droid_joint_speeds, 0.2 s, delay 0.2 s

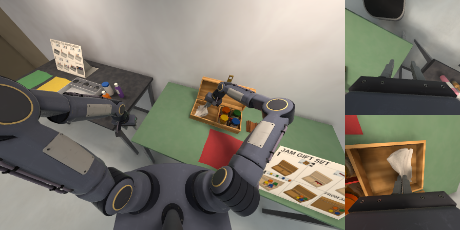R joints 34 63 41 68 -47 58 33, 612 -264 91, 11 27 -96, 37 88 30, 3. L joints -22 16 -28 126 -22 33 13, 371 243 192, 12 0 -99, 0 100 0, 45. Torso joints 585. Base. Head 0 55. Camera 45 -1 788, 57 0 -82, 0 -100 0

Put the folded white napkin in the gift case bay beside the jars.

[-0.14, 0.09, -0.32, -0.07, -0.22, 0.00, 0.13, 0.95, 0.00, 0.00, 0.00, 0.00, 0.00, 0.00, 0.00, 0.59, 0.000, 0.000, 0.000, 0.00, 0.00, 0.00]
